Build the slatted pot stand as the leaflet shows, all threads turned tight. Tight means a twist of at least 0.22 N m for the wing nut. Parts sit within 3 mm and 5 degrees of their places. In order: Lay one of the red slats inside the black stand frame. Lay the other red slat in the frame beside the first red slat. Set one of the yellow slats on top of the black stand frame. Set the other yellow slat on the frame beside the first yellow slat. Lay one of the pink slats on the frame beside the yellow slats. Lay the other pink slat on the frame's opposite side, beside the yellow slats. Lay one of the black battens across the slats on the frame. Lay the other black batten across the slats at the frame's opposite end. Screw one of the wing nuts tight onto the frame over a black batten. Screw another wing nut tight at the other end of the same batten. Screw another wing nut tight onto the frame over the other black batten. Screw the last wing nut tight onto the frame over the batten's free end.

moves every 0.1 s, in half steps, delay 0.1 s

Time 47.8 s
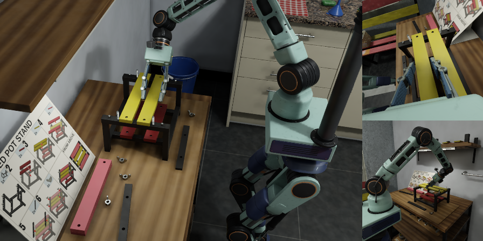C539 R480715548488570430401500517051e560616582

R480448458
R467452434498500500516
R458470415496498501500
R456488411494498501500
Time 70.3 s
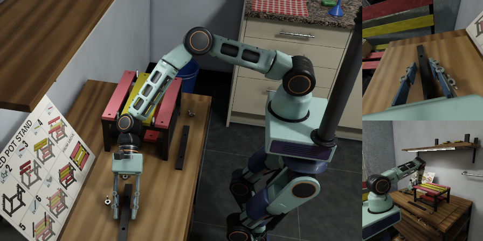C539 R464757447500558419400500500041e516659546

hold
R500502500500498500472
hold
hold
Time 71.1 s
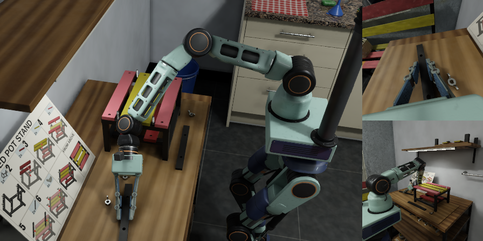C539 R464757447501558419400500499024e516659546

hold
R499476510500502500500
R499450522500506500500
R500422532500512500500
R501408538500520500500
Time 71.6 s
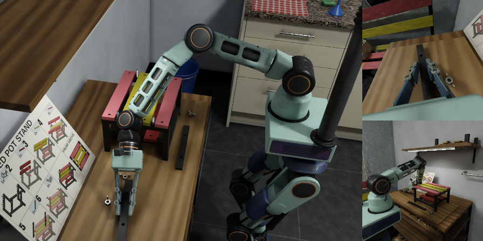C539 R464750451498558419400500502024e520650550

R500404542500524500500
R500402546498528500500e555416551
R500406548498530498500e561422548
R499406555500532498500e570422541
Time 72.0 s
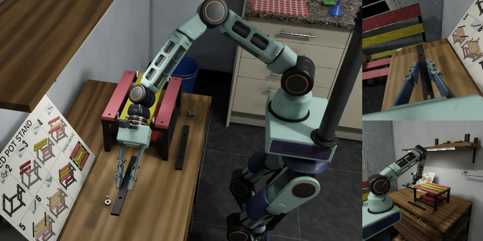C539 R464729460481558421403500523024e532631561

R502410560500532498500e577424536
R503418566500534500500e581430532
R504430576498534500500e583440533
R505438584498536500500e585450535
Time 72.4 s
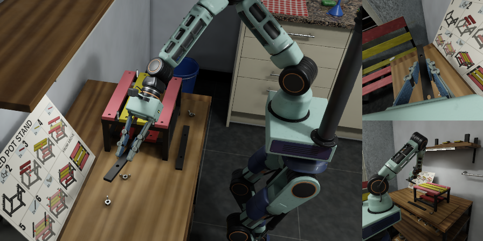C539 R464709474462559429412500547024e550615569

R506450588500536500500e580462538
R506462592500536500500
R509472596500536500500
R509478600500536498500
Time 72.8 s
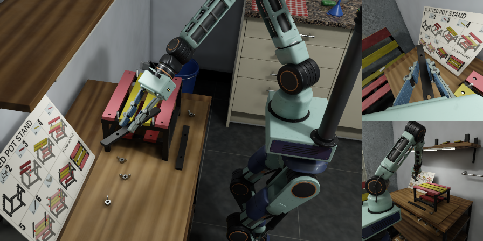C539 R466699495443559442429500570024e567610579

R509486598498534498500
R509490600500536500500
R510492606500538500500
R512496603500536500500
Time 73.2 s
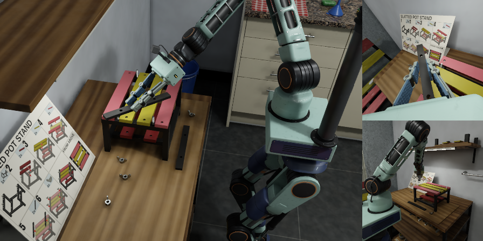C539 R469696520429559462454501589024e580615594

R510502604500536500500
R510504608500538500500
R512506607500536500500
R512508607500534500500
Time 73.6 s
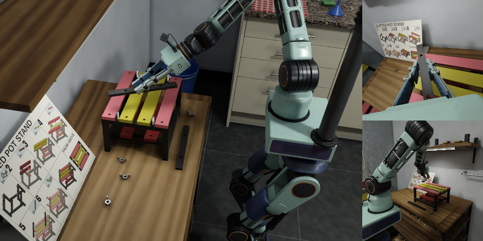C539 R471696543421559483480501598024e592619601

R512512607500534500500
R512514607502532500500
R514516605502530500500
R514518605500528500500
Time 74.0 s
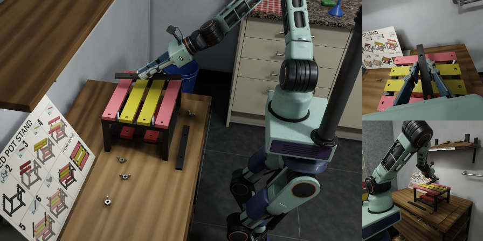C539 R474699564419559500501501600024e600622605

R512522593500524500500e523522519
R510524575500518498500e515524518
R505522550e508520515
R504518528e503516510
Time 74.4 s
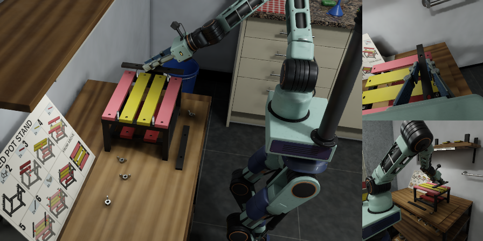C539 R476704583420559513517501599024e604627609

R502512512502502500500e501510508
Re498504502
hold
hold
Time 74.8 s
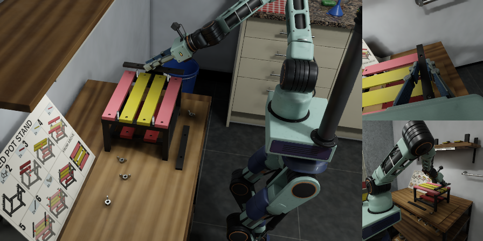C539 R476706585421559514518500598024e604628610

hold
R498504498500498500500
R498510498
R498512498500498502500
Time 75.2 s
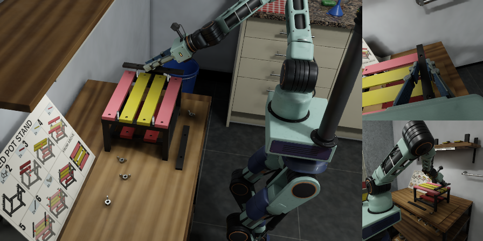C539 R476707585420559513517500599024e603629611

R498510498
R498510498
R500512500
R500512500
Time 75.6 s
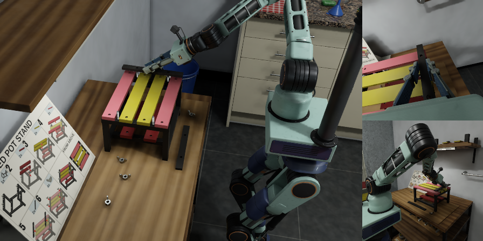C539 R475709584420558513516500599024e603632613

R502514502
R500500500
hold
hold
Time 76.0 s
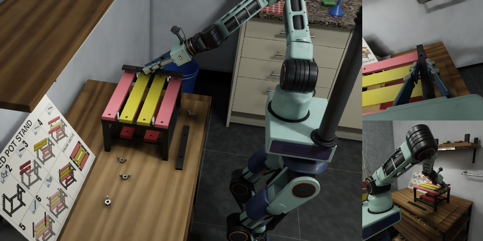C539 R475708584420558513516500599024e603632613

hold
hold
hold
R502494502500500498500
R502486502
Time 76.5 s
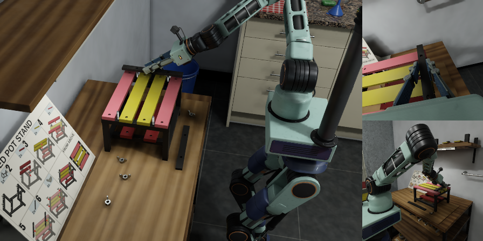C539 R475708584420558513516500599024e603631612

R500484502500500498500
R498490502
hold
hold
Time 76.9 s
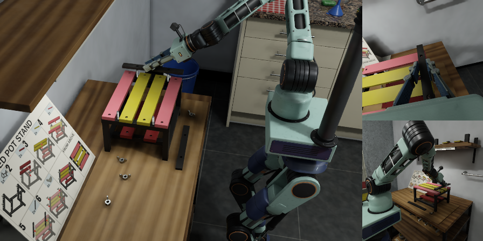C539 R475706585421559513516500599024e603628610

hold
R502502500
R502506500500500502500
R500510500501500504500
R500512500
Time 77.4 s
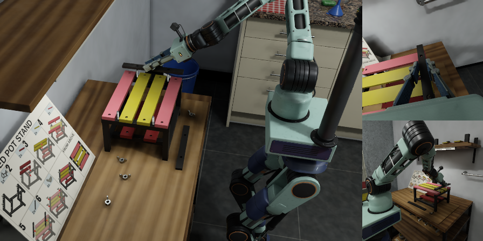C539 R476707585420559513516500599024e604630612

R500512500
R500512500
R500510500
R500510498
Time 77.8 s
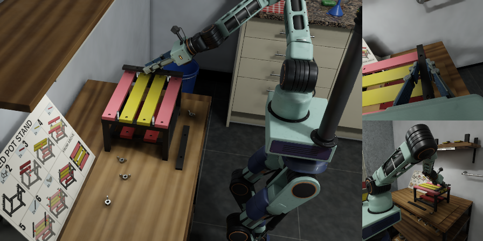C539 R476709585420558513516500599024e603633614

R500512498
R500512500
R500512500
R500512500
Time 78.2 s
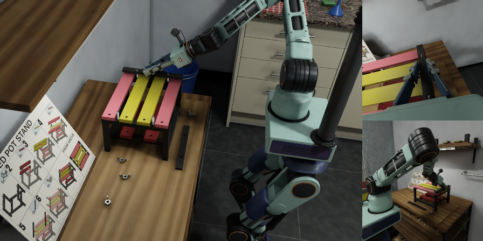C539 R476712585419558513516500599024e602635615

R500510500
R502506500
hold
hold
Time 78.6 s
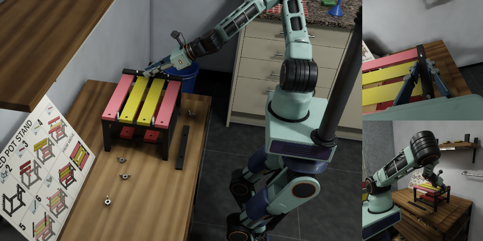C539 R476713585419558513516500599024e601637616

hold
hold
R500504500498500500515
hold
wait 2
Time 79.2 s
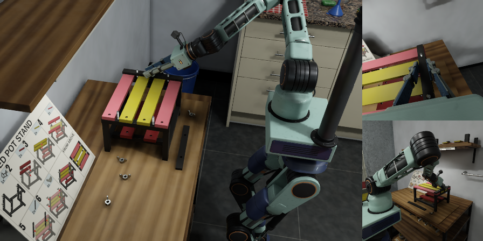C539 R476713585419557513516501599034e602638616

R500500500
R502482500
R508460499
R524442497
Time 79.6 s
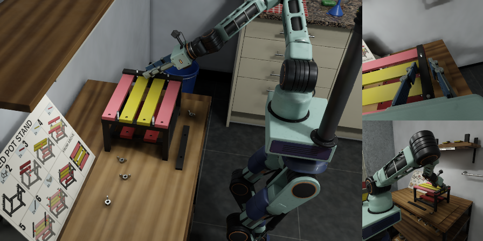C539 R476709585419558512516501599039e604633613

R535438493500502500503
R537460493
R533490494
R522512497
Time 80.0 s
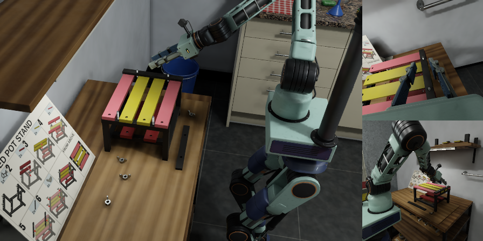C539 R483700584419558513517501599042e614624606

R510520499
R502516500
hold
hold
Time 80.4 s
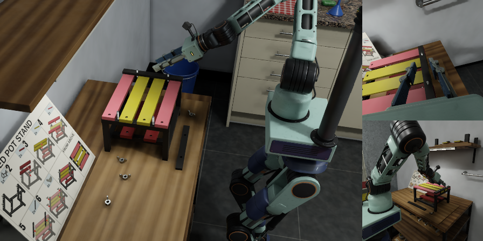C539 R486704583419557513517501599042e614627608

hold
B499502500
B498506500
B497511500
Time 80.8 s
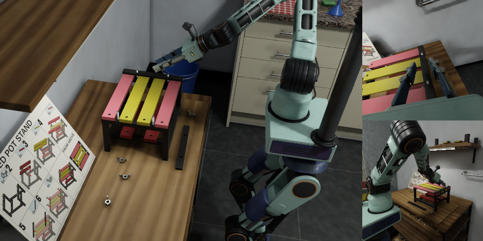C539 R486704582419558513517501599042e614627607

B496516500
B495520500
B494524500
B492528500
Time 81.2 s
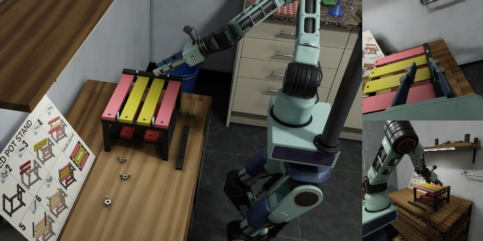C539 R486704574419558513517501599042e615627598

B491530499
B491533499
B491534500
B490536500
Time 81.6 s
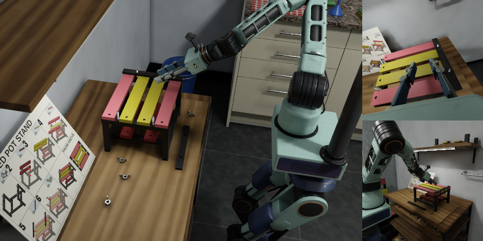C539 R488704557419558513517501599042e617627583

B490536500
B490537500
B490537500
B491535499
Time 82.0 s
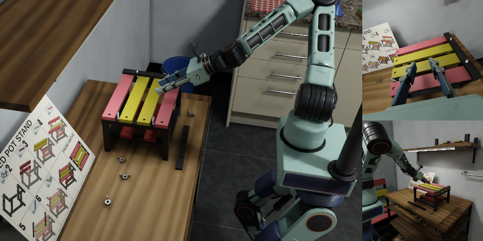C539 R490704542419558513517501599042e619627567

B491533499
B492530500
B492527500
B493524500
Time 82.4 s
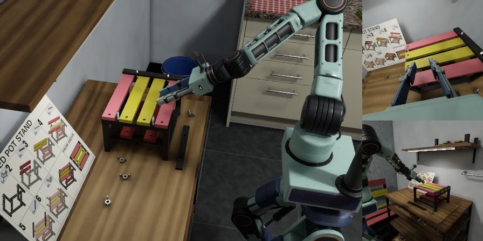C539 R491704528419558513517501598042e620627553

B494521500
B496516500
B497512500
B498507500
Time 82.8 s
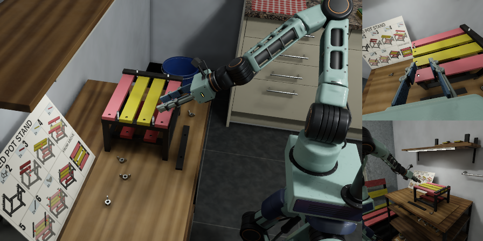C539 R492704520419557514517501598042e621627545

hold
hold
R502496502
R510476499500502500500
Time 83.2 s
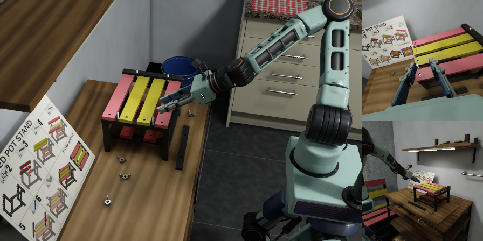C539 R492703520419558513517501598042e621626544

R522450495500508500500
R537426493500526498500
R547420490499542496500
R548442483500542498500
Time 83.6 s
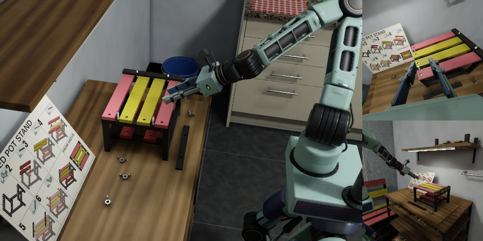C539 R500689519424559528535501594042e628612528

R544476484500538498500
R535524487497542496500
R524558485497548496500
R513554488500538498500e403442394
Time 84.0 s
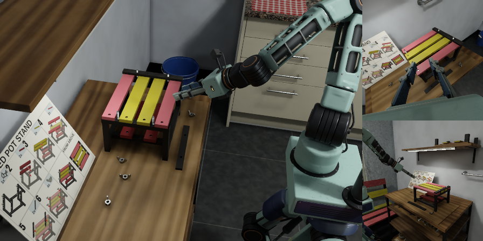C539 R508692515438561549563501578042e617601513

R507534495502524500500
R506524499498516498500
R502524500498516498500
R500526498500516498500e459486433
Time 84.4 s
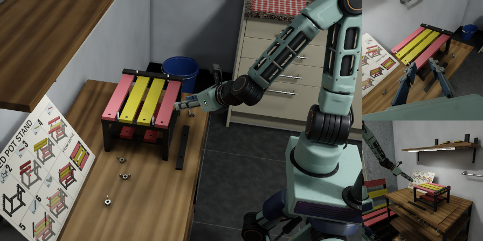C539 R509699515447561558574501567042e605594493

R501520496500514500500e461494451
R500516498498514500500
R500518498498516500500e454512531
R502526498498516498500e446520550
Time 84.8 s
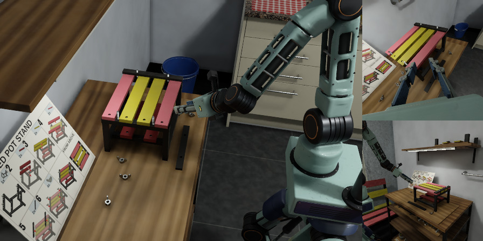C539 R509704514455562565582501557042e595594491

R502526498500514498500
R502540498498526498500
R499562496498540498500
R497576494498546498500
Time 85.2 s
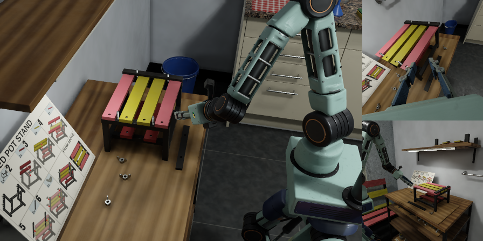C539 R509715513472563572593500536042e576604503

R499588492498550498500
R499604492498558498500
R497606492498556498500
R497596492498544500500
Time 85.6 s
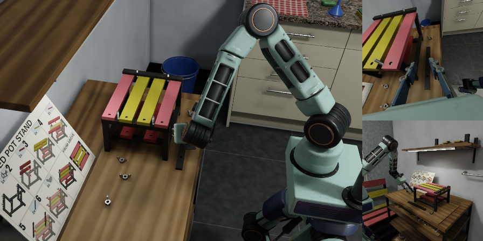C539 R509734512501564577600499499042e547626506

R497570496498526502500
R500548498
R500526498
R500510498
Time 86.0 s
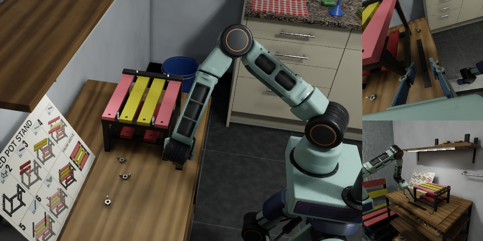C539 R509745511510564576599500487042e539636506

hold
R500500500500500500500
hold
hold
R500512516
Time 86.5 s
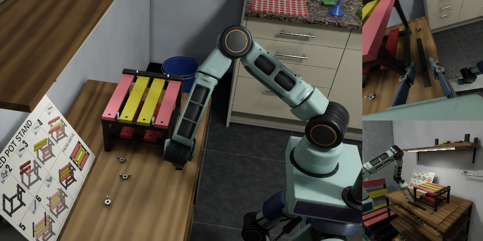C539 R509746511510564576599500487042e539636506

R502524530
R505532538e500520526
R507534537500500498500
R505532538
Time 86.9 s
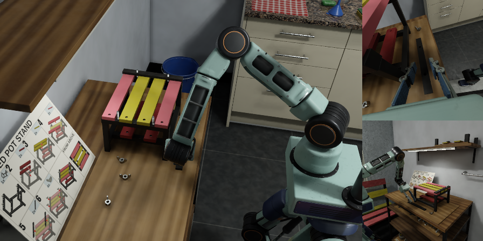C539 R510752519510564576599499487042e538640510

R504526532
R503520524
R502514516
R501506508
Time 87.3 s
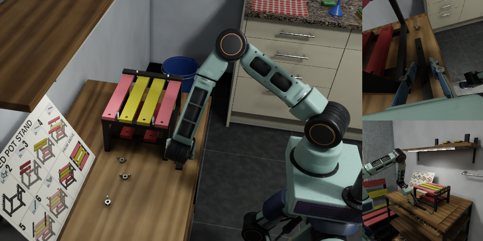C539 R510757524510564576599499487042e538642513

hold
hold
R500500500500500500471
hold
hold
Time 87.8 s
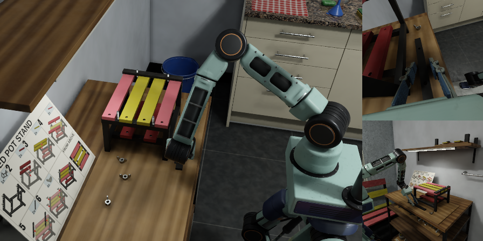C539 R510757525510564576599499487035e538642513

hold
hold
hold
hold
